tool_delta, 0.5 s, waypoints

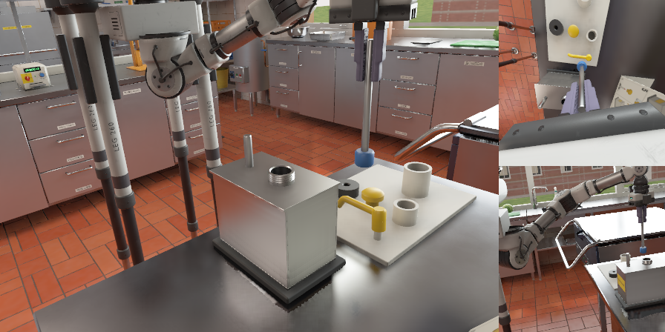R 173 109 573, 1 100 1, 85 -1 -53, 12. Camera 1330, -3 40 92, 100 7 0

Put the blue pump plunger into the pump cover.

R388414450500500467488
